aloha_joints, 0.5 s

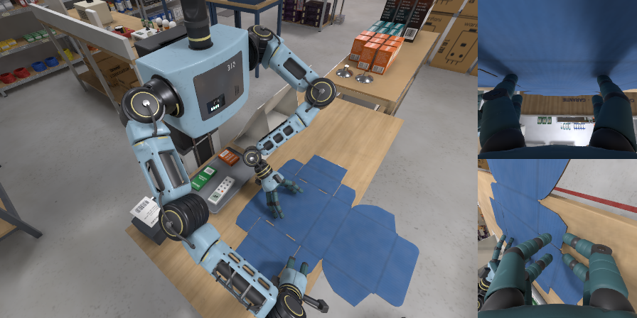R joints 44 22 -30 42 77 -89 73, 526 -187 834, -16 65 -74, 19 -72 -67, 15, tips 19 -16 131, 19 15 131, -19 15 131, -19 -16 131. L joints 70 5 -130 107 13 -89 41, 383 5 827, 75 0 -66, 0 100 0, 112, tips 18 67 131, 19 -66 131, -19 -66 131, -19 66 131. Torso joints 762. Base. Camera 558 -421 1566, -46 49 -74, 77 64 -6
[1.224, 0.093, -2.273, 1.875, 0.223, -1.556, 0.719, 1.00, 0.018, 0.067, 0.131, 0.019, -0.066, 0.131, -0.019, -0.066, 0.131, -0.019, 0.066, 0.131, 0.763, 0.377, -0.525, 0.726, 1.343, -1.562, 1.279, 0.13, 0.019, -0.016, 0.131, 0.019, 0.015, 0.131, -0.019, 0.015, 0.131, -0.019, -0.016, 0.131, 0.762, 0.000, 0.000, 0.000]

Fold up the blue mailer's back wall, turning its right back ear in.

[1.210, 0.088, -2.283, 1.847, 0.219, -1.535, 0.720, 1.00, 0.023, 0.065, 0.132, 0.019, -0.066, 0.131, -0.019, -0.066, 0.131, -0.019, 0.066, 0.131, 0.778, 0.329, -0.536, 0.658, 1.325, -1.526, 1.256, 0.13, 0.019, -0.015, 0.131, 0.019, 0.015, 0.131, -0.019, 0.015, 0.131, -0.019, -0.016, 0.131, 0.761, 0.000, 0.000, 0.000]
